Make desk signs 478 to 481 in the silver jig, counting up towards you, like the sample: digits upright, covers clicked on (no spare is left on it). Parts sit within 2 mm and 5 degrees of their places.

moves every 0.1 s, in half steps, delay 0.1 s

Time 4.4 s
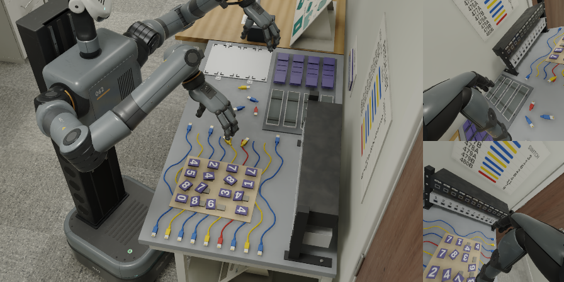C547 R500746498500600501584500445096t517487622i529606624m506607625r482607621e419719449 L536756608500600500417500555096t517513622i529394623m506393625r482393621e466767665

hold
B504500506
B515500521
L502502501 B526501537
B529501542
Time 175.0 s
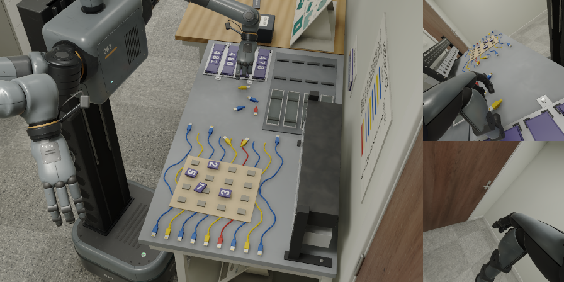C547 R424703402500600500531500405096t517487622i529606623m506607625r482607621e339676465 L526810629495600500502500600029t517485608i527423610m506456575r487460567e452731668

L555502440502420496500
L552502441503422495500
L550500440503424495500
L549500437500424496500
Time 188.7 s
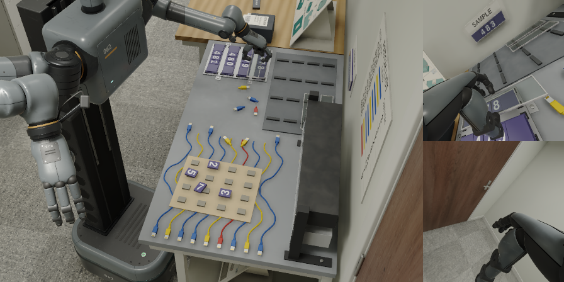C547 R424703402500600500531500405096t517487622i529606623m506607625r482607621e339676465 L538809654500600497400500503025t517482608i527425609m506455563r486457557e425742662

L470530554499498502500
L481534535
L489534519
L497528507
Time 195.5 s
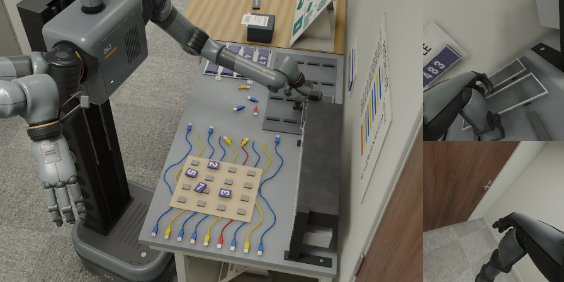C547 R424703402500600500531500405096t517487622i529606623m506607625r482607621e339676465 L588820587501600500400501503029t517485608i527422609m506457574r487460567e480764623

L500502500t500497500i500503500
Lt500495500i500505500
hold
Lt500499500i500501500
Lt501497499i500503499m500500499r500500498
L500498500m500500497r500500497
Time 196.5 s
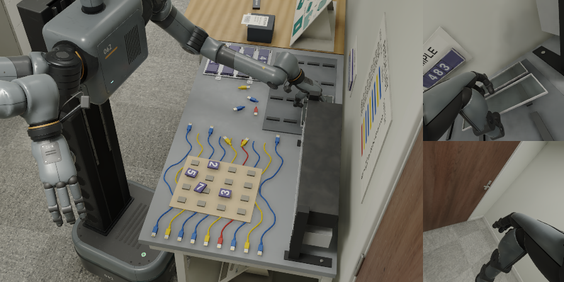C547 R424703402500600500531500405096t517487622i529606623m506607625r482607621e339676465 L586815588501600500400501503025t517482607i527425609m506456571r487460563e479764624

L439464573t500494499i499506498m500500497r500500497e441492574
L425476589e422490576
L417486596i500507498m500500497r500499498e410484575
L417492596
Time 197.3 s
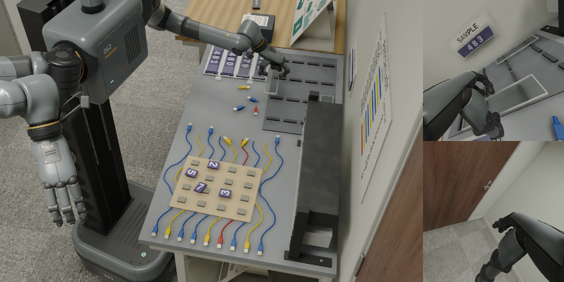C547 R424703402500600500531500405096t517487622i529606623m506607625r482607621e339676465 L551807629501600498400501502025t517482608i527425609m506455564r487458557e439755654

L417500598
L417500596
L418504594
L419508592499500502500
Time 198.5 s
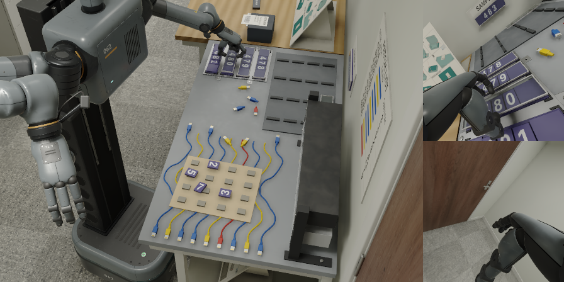C547 R424703402500600500531500405096t517487622i529606623m506607625r482607621e339676465 L516818669499600497400500502025t517482608i527425609m506455564r487458557e410738659

hold
L499500497501500498500
L499502497
hold
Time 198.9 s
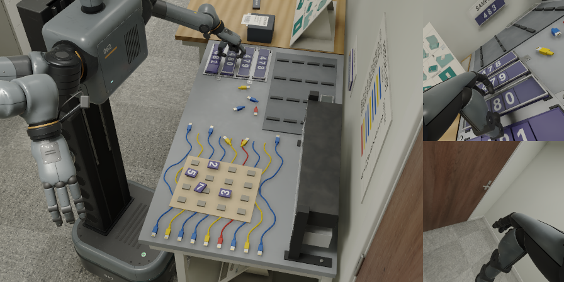C547 R424703402500600500531500405096t517487622i529606623m506607625r482607621e339676465 L516818669500600498400500503025t517482608i527425609m506455564r487458557e410738659

L500504500
L500506500
L500508500
L500506500
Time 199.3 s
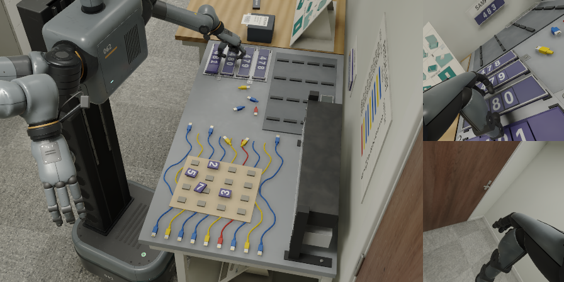C547 R424703402500600500531500405096t517487622i529606623m506607625r482607621e339676465 L516820669500600498400500502025t517482608i527425609m506455564r487458557e410739659

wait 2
L500506500
L500510500
L500516500
L500522500
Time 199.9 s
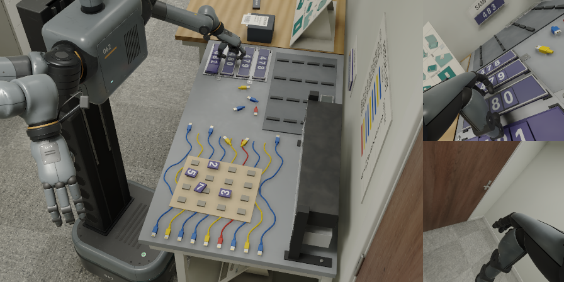C547 R424703402500600500531500405096t517487622i529606623m506607625r482607621e339676465 L516820669501600498400501502026t517482608i527425609m506455564r487458557e410739659

L498526499
L498528499
L500528500
hold
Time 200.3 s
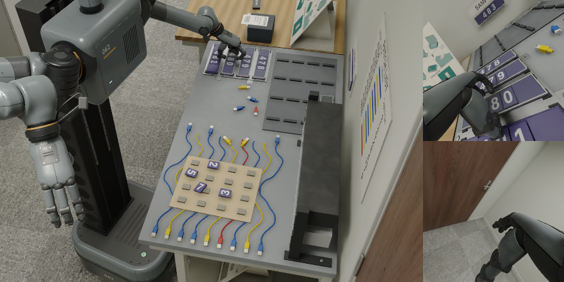C547 R423704401500600500531500405096t517487622i529606623m506607625r482607621e339676465 L516821669501600498400501502026t516482607i527425608m506455564r487458557e411740658

hold
L502504501
L500502500
hold
hold
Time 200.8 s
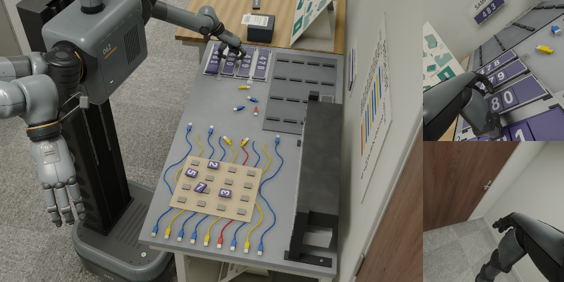C547 R424703402500600500531500405096t517487622i529606623m506607625r482607621e339676465 L516820669500600497400500503026t517483608i527425608m506455564r487458557e410739659

hold
L498506499
R504498502 Lt501495499i500505499
L498504499t500498500i500502500
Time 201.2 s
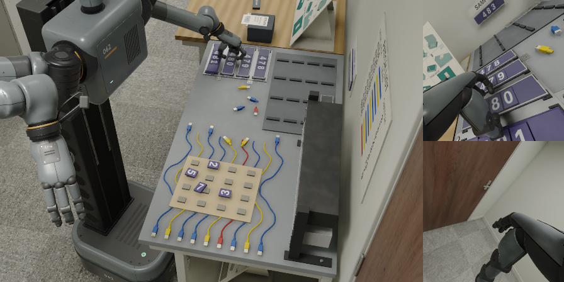C547 R424703402500600500531500405096t517487622i529606623m506607625r482607621e339676465 L516820669500600498400501502026t516483608i527425609m506455564r487458557e410739659

Lt500501500i500499500
L498502499t500502500
L500500500t500503500i500498500
L503486499i500498501
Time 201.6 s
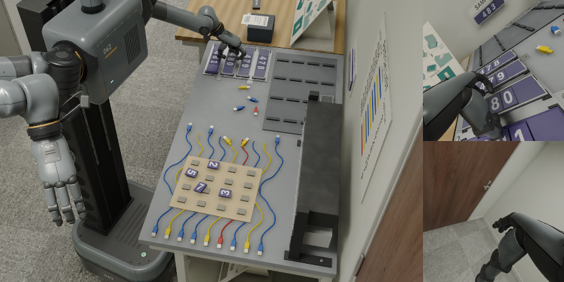C547 R424703402500600500531500405096t517487622i529606623m506607625r482607621e339676465 L516820668500600497400500502028t516484608i527424608m506455564r487458557e410739659

L508472493501500498500i500498501
L527464475m500501504r500501504
L547462456t501501500m500500506r500502506
L567468437m500500506r500501507
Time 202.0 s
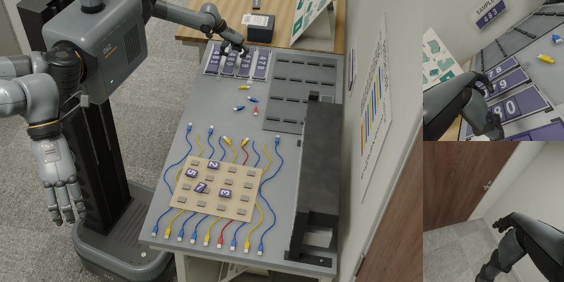C547 R424703402500600500531500405096t517487622i529606623m506607625r482607621e339676465 L522813663501600498400501502030t517485608i527422609m506456567r487459560e412740659

R500502500 L583480422m500500506r500501506
L590490416m500500505r500500504
L591494415
L589496414m500500502
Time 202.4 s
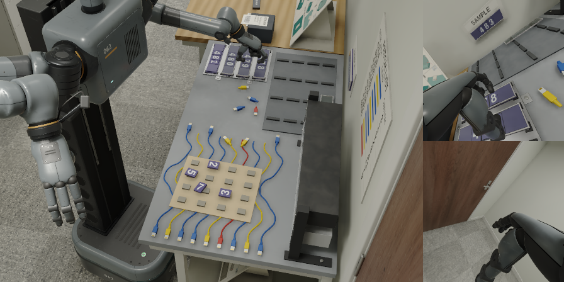C547 R424703402500600500531500405096t517487622i529606623m506607625r482607621e339676465 L541810645501600498400501502030t517486608i527422609m506456574r487460566e428752656

L589498414
L589500414
L589500414
L588500416503500499500
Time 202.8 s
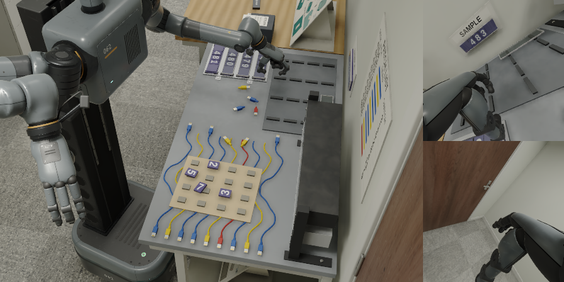C547 R424703402500600500531500405096t517487622i529606623m506607625r482607621e339676465 L561810626500600498400500502030t517486608i527422609m506456575r487460566e449760648

L589498414
L589498414
L586500415
L586500415
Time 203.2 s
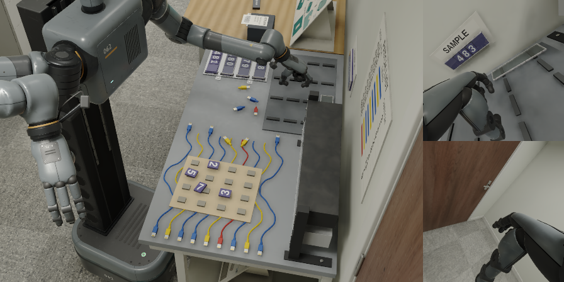C547 R424703402500600500531500405096t517487622i529606623m506607625r482607621e339676465 L581810607500600499400500502030t517486608i527422609m506456575r487460566e470763635

L585502418
L575504425
L566508436501500498500
R500500500 L552516449
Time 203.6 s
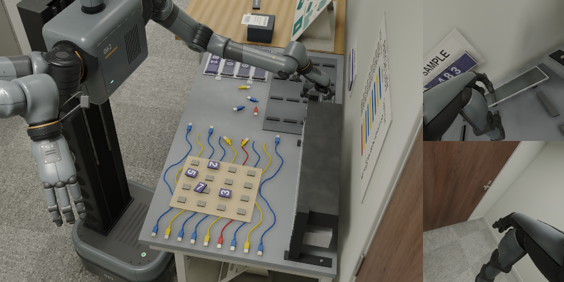C547 R424703402500600500531500405096t517487622i529606623m506607625r482607621e339676465 L598810591500600500400500502030t517486608i527422609m506456575r487460566e488760619

L538522462
L521526479
L509526491
L502516496
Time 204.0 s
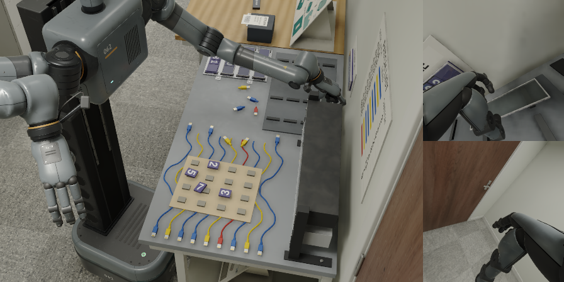C547 R424703402500600500531500405096t517487622i529606623m506607625r482607621e339676465 L604815585501600500400501502030t517486608i527422609m506456575r487460566e493757611

hold
L500502500
L500502500
hold
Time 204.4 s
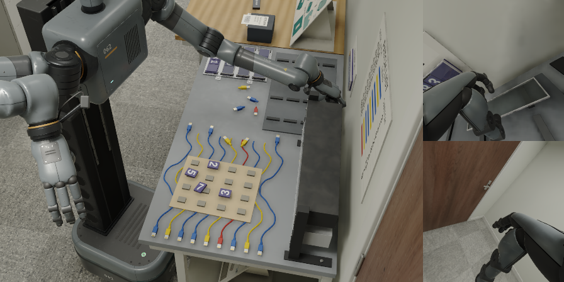C547 R424703402500600500531500405096t517487622i529606623m506607625r482607621e339676465 L604816585501600500400501502030t517486608i527422609m506456575r487460566e494757611

hold
L500510500500502500500
L500518500
L500518500
L500514500
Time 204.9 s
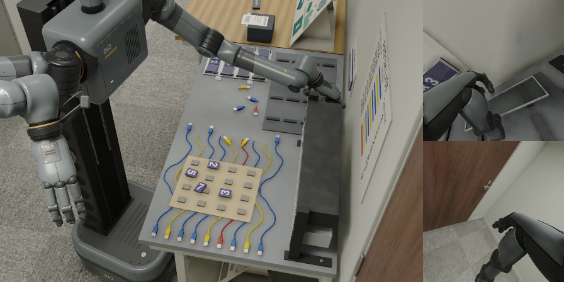C547 R424703402500600500531500405096t517487622i529606623m506607625r482607621e339676465 L604819585501600500400501503030t517486608i527422609m506456575r487460566e494757610

L500508500502500501500
hold
L500500500500500500500
hold
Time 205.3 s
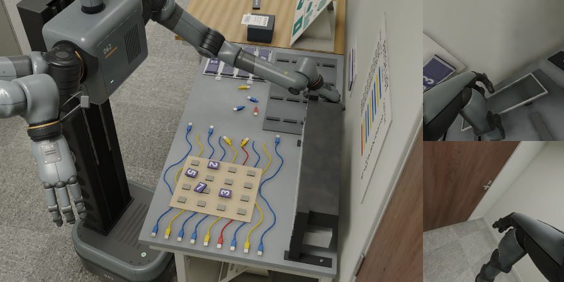C547 R424703402500600500531500405096t517487622i529606623m506607625r482607621e339676465 L604820585501600500400501503030t517486608i527422609m506456575r487460566e494757609

hold
hold
hold
L499500502
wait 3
Lt500495500i500505500
L500500500500498500500
Lt500497500i500501500
Li500502499
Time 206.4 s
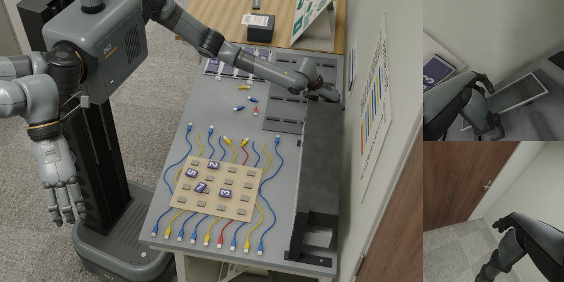C547 R424703402500600500531500405096t517487622i529606623m506607625r482607621e339676465 L604820585501600500400501502027t517484608i527424610m506456575r487460566e494757609

L500500500t501496499i500505498m500500497r500500498
L500496500t501495499i500507498r500500497
L499482502m500500497r500500497
L495466506m500500497r500500497
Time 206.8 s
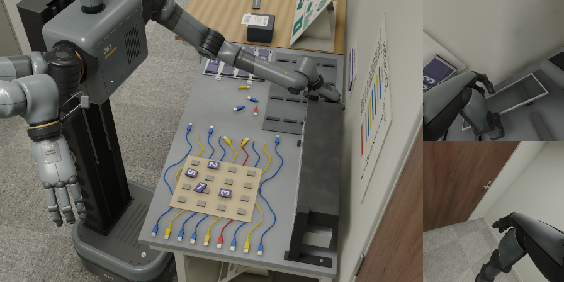C547 R424703402500600500531500405096t517487622i529606623m506607625r482607621e339676465 L604819585501600500400501502025t517483608i526426609m506456572r487460564e494757610

L476456522t501495499m500500497r500500497
L452456541t500494499i499506499m500500497r500500497
R499498502 L428464564498500499500t500493498m500500497r500500497e432522583
L413474576e417518592
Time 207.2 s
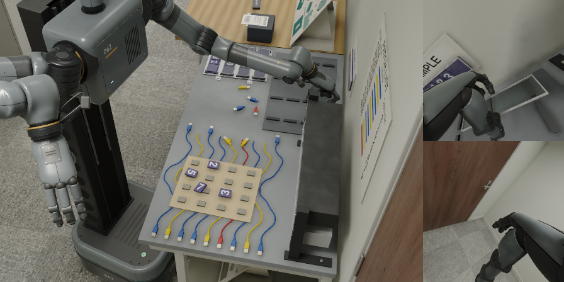C547 R424703402500600500531500405096t517487622i529606623m506607625r482607621e339676465 L594809594502600500400502502025t517483608i526426609m506456568r487459560e484761623

L404486581i500507497m500500497r500499498
L402494582
R498500499 L405498579
L404500581498500504500m500499498r500499499
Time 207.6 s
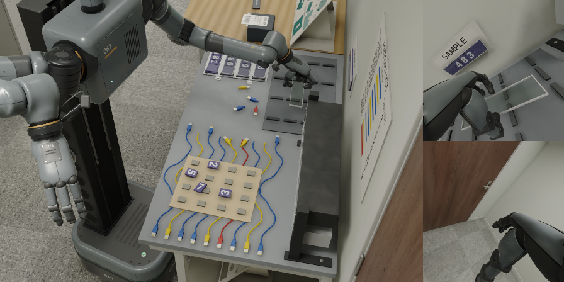C547 R424703402500600500531500405096t517487622i529606623m506607625r482607621e339676465 L573807611502600500400502502025t517482608i527425609m506456565r487459558e462763640

L401502584
L401502584
L402502582
L404500583
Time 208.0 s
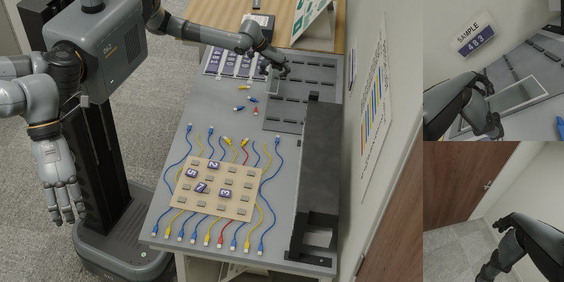C547 R424703402500600500531500405096t517487622i529606623m506607625r482607621e339676465 L554807627501600499400501502026t517482608i527425609m506455564r487458557e445760649

L404500583
L402502582
L402502582497500501500
L401500584
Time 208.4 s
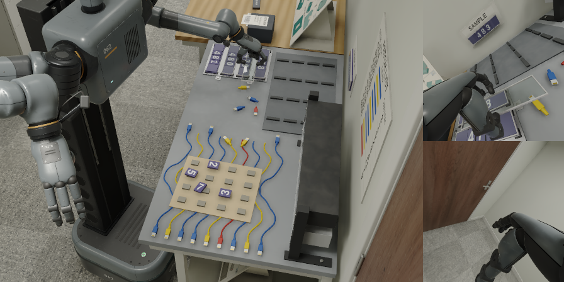C547 R424703402500600500531500405096t517487622i529606623m506607625r482607621e339676465 L530808647501600498400501502026t517482608i527425609m506455564r487458557e416747656

L404504581
L408508578e428468479
L416514571e437504455
L428520559499500502500e455522450
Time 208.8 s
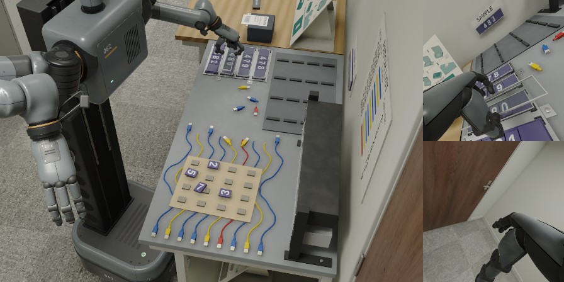C547 R424703402500600500531500405096t517487622i529606623m506607625r482607621e339676465 L509809665501600497400501502026t517482608i527425609m506455564r487458557e400740651

L444530544e476530453
L461536530e491536458
L479536517e501526474
L493530506e507516490
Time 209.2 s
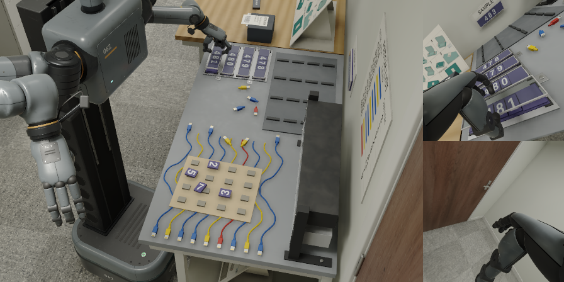C547 R424703402500600500531500405096t517487622i529606623m506607625r482607621e339676465 L500816672501600497400501502026t517482608i527425609m506455564r487458557e396746643

L499516502
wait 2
L501500498
R502500501 L500500500
L500500500
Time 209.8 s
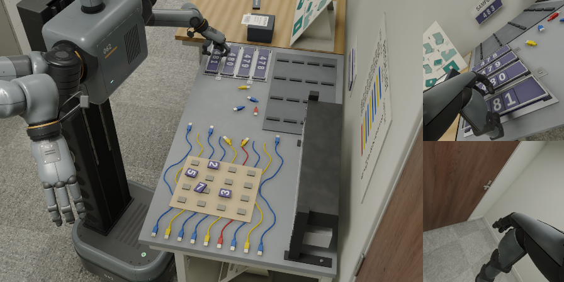C547 R424703402500600500531500405096t517487622i529606623m506607625r482607621e339676465 L500818672500600497400500502026t517482608i527425609m506455564r487458557e397747642

hold
hold
L500500500496500498500
L500500500495500496500
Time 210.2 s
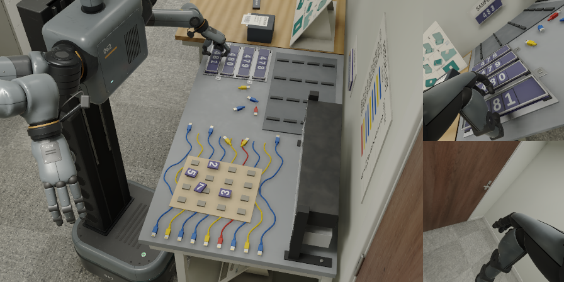C547 R424703402500600500531500405096t517487622i529606623m506607625r482607621e339676465 L500818672501600497400501502026t517482608i527425609m506455564r487458557e397747642

L499502502t502493499r500499499
R498500499 L500504500498502499500
L501506498
L500508500500500500500
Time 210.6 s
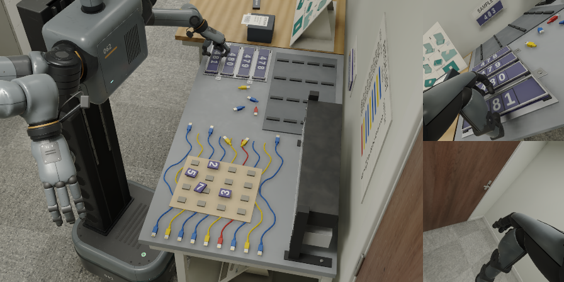C547 R424703402500600500531500405096t517487622i529606623m506607625r482607621e339676465 L500819672502600495400503503026t517483608i527425609m506455564r486457556e397747643

L500506500
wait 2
L501504498
L501508498
L501514498
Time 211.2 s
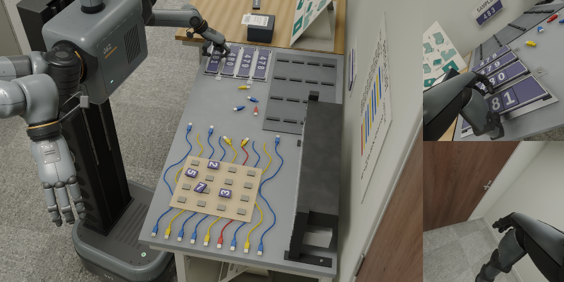C547 R424703402500600500531500405096t517487622i529606623m506607625r482607621e339676465 L500820672502600495400502503026t517482608i527425609m506455564r486457556e397747643

L501520498
L501524498
L501526498
L501526498
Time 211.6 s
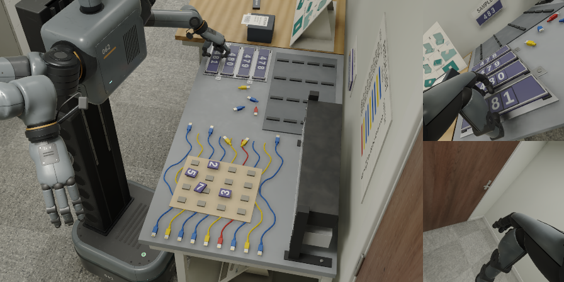C547 R423704401500600500531500405096t517487622i529606623m506607625r482607621e339675465 L500820672503600496400503503026t517482607i527425608m506455564r486457556e398748643

hold
L499526497
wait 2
L502502501
L501502498
hold
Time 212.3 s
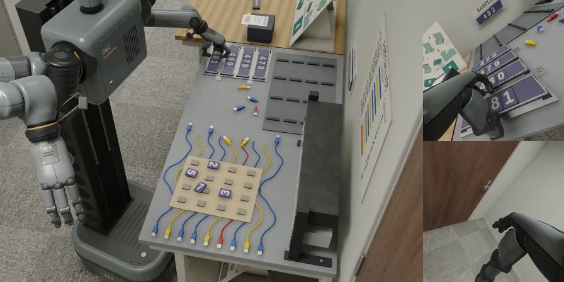C547 R424704402500600500531500405096t517487622i529606623m506607625r482607621e339676465 L501820672502600495400502503026t517483608i527425608m506455564r486457556e398748643

L499504497
R501500498
hold
hold
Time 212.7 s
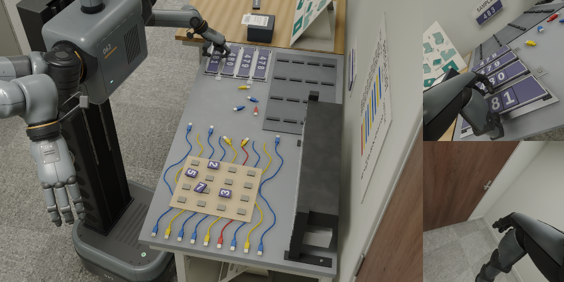C547 R424703402500600500531500405096t517487622i529606623m506607625r482607621e339676465 L500820672502600495400502503026t517483608i527425609m506455564r486457556e398748643

R502500501 Le505532467
Le515562436
L499506497e527570424
Le536566424
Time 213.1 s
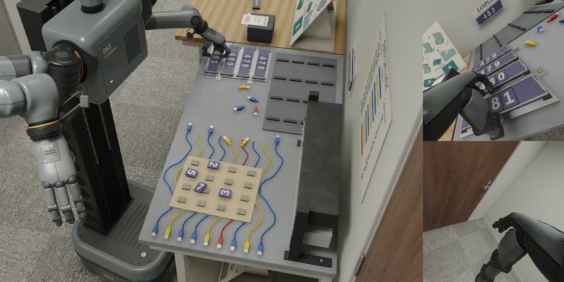C547 R424703402500600500531500405096t517487622i529606623m506607625r482607621e339675465 L501820672503600495400503503026t517482608i527425609m506455564r486457556e401758632

L498506495e544562426
Le552556427
L498506495497500501500e559550431
L499508493e564544435
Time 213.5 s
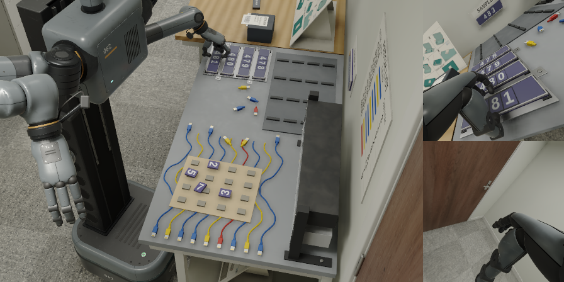C547 R424703402500600500531500405096t517487622i529606623m506607625r482607621e339675465 L501820673503600496400503503026t517482607i527425609m506455564r486457556e408767621

Le569536437
Le573530439
R500500500 L499508493e576524445
L500508491e579518449
